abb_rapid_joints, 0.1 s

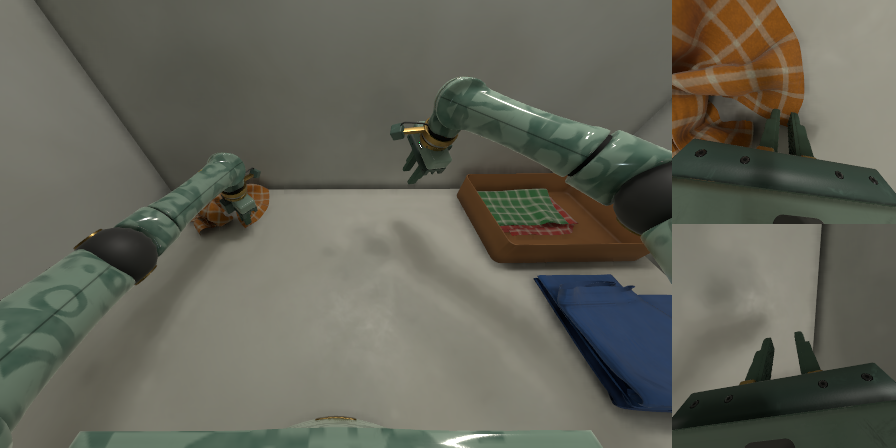R joints 92 35 -80 79 103 -92 -31, 635 -194 201, 32 11 -94, 92 20 33, 30. L joints 68 21 -53 45 76 -98 5, 641 291 20, 11 10 -99, -66 -74 -14, 13. Torso joints 319. Base. Head 0 49. Camera 152 0 552, 66 0 -75, 0 -100 0
T_ROB_R: MoveAbsJ [91.8,34.5,-80.5,79.2,103.0,-92.4,-30.7], vmax, fine, tool0;
T_ROB_R: g_MoveTo 29.9;
T_ROB_L: MoveAbsJ [67.7,20.5,-53.3,45.0,76.2,-98.4,5.2], vmax, fine, tool0;
T_ROB_L: g_MoveTo 13.0;
Set_torso [319.4];
Set_base [0.0,0.0,0.0];
Set_head [-0.1,48.7];

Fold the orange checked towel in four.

T_ROB_R: MoveAbsJ [91.8,34.5,-80.5,79.1,103.0,-92.4,-30.7], vmax, fine, tool0;
T_ROB_L: MoveAbsJ [68.9,20.5,-52.0,44.3,79.1,-101.8,5.3], vmax, fine, tool0;
T_ROB_L: g_MoveTo 25.0;
